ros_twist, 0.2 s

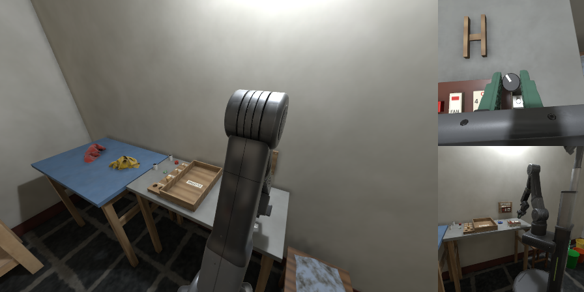R 433 -221 99, 55 -27 -79, -47 -88 -3, 24. Base. Camera -78 -5 720, 88 -4 -47, -4 -100 0

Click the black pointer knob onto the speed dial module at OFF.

twist: {linear: {x: -0.002, y: 0.065, z: -0.003}, angular: {x: 0.04, y: 0.03, z: -0.67}}
gripper: {position: 0.012}
cmd_vel: {linear: {x: 0.000, y: 0.000}, angular: {z: 0.00}}
